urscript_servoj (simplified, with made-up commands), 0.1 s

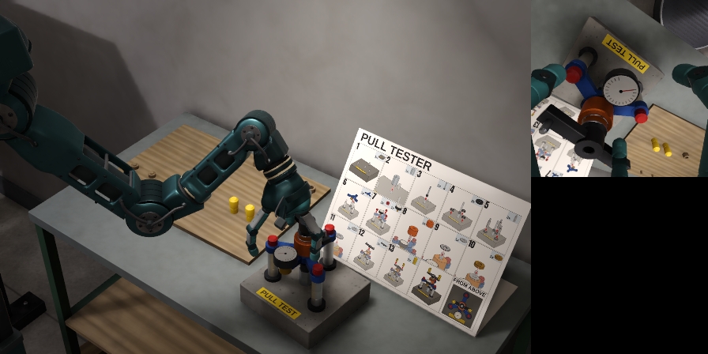R joints 46 35 101 -27 -103 -150, 379 -382 224, 0 0 -100, 1 100 0, 116, tips 0 -67 152, 58 33 153, -56 32 153. Torso joints 797. Base. Camera -564 -1063 1271, 63 49 -61, 61 -79 -1
servoj([0.8042, 0.6084, 1.7599, -0.4799, -1.7967, -2.6163])
rq_move(56)
set_thumb([0.000, -0.067, 0.152])
set_index([0.058, 0.033, 0.153])
set_middle([-0.056, 0.032, 0.153])
set_torso([0.797])
set_base([0.000, 0.000, 0.0000])

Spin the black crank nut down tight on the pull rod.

servoj([0.7700, 0.6775, 1.6167, -0.4912, -1.7447, -2.5587])
rq_move(52)
set_index([0.058, 0.034, 0.153])
set_middle([-0.058, 0.034, 0.152])
set_base([0.000, 0.000, 0.0004])
